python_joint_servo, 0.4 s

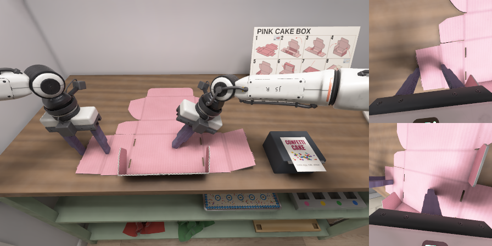R joints 91 21 -110 82 -64 47 -134, 502 29 877, -2 51 -86, 3 -86 -51, 0. L joints 104 52 -121 96 99 -68 41, 476 297 877, 0 -5 -100, 3 -100 5, 72. Torso joints 370. Base. Head 0 46. Camera 149 1 1341, 70 0 -72, 0 -100 0
right.servo_j([1.593, 0.375, -1.914, 1.428, -1.118, 0.818, -2.342])
right.gripper.move(0.000)
left.servo_j([1.819, 0.915, -2.104, 1.683, 1.727, -1.195, 0.723])
left.gripper.move(0.072)
torso.move(0.370)
base.move(0.000, 0.000, 0.000)
head.move(0.000, 0.801)

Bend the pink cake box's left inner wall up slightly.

right.servo_j([1.582, 0.367, -1.920, 1.416, -1.121, 0.817, -2.347])
left.servo_j([1.869, 0.904, -2.059, 1.703, 1.772, -1.260, 0.746])
left.gripper.move(0.070)
